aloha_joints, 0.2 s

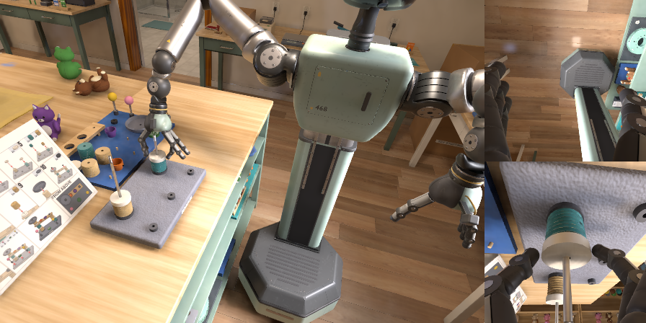R joints 43 130 -82 125 -28 11 -9, 267 -570 944, 37 7 -93, -21 98 0, 62, tips 0 -40 145, 23 103 129, 0 39 146, -23 99 132. L joints 142 48 -127 128 -74 29 -107, 415 250 1089, 0 0 -100, 0 -100 0, 126, tips 0 76 145, 23 -74 147, 0 -74 147, -23 -74 147. Torso joints 743. Base. Camera 987 -59 1611, -75 -21 -63, -31 95 7
[2.486, 0.844, -2.218, 2.240, -1.289, 0.500, -1.867, 1.00, 0.000, 0.076, 0.145, 0.023, -0.074, 0.147, 0.000, -0.074, 0.147, -0.023, -0.074, 0.147, 0.750, 2.272, -1.423, 2.178, -0.482, 0.197, -0.150, 0.49, 0.000, -0.040, 0.145, 0.023, 0.103, 0.129, 0.000, 0.039, 0.146, -0.023, 0.099, 0.132, 0.743, 0.000, 0.000, 0.000]

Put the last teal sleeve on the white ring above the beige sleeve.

[2.487, 0.845, -2.218, 2.241, -1.289, 0.499, -1.867, 1.00, 0.000, 0.076, 0.145, 0.023, -0.074, 0.147, 0.000, -0.074, 0.147, -0.023, -0.074, 0.147, 0.747, 2.315, -1.392, 2.197, -0.506, 0.218, -0.126, 0.50, 0.000, -0.042, 0.145, 0.023, 0.103, 0.129, 0.000, 0.039, 0.146, -0.023, 0.103, 0.128, 0.743, 0.000, 0.000, 0.000]
